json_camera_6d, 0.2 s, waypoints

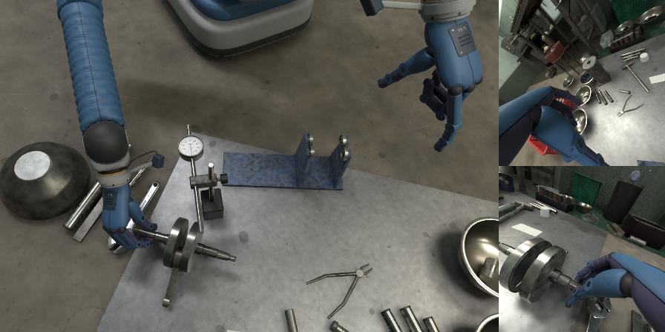R -231 153 828, 32 55 77, -26 83 -49, 14, tips 15 25 145, 23 58 142, 6 48 142, -10 49 138. L 259 -87 577, -8 48 87, -49 -78 39, 85, tips 15 27 139, 15 -111 142, 6 -35 81, -9 -31 71. Camera 865, 8 -49 -87
{"right": {"position": [-0.231, 0.153, 0.828], "rotation": [0.910, 0.048, -0.411, -0.264, 0.831, -0.489], "gripper": 0.014, "thumb": [0.015, 0.025, 0.145], "index": [0.023, 0.058, 0.142], "middle": [0.006, 0.048, 0.142], "ring": [-0.010, 0.049, 0.138]}, "left": {"position": [0.259, -0.087, 0.577], "rotation": [-0.867, 0.399, -0.299, -0.492, -0.779, 0.389], "gripper": 0.085, "thumb": [0.015, 0.027, 0.139], "index": [0.015, -0.111, 0.142], "middle": [0.006, -0.035, 0.081], "ring": [-0.009, -0.031, 0.071]}}

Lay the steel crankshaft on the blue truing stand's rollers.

{"right": {"position": [-0.231, 0.153, 0.827], "rotation": [0.911, 0.046, -0.411, -0.262, 0.833, -0.488], "gripper": 0.000, "thumb": [0.015, 0.039, 0.144], "index": [0.021, 0.048, 0.138], "middle": [0.006, 0.043, 0.139], "ring": [-0.010, 0.049, 0.138]}, "left": {"position": [0.259, -0.087, 0.578], "rotation": [-0.867, 0.399, -0.299, -0.492, -0.779, 0.389], "gripper": 0.085, "thumb": [0.015, 0.027, 0.139], "index": [0.016, -0.111, 0.142], "middle": [0.007, -0.034, 0.080], "ring": [-0.009, -0.031, 0.070]}}
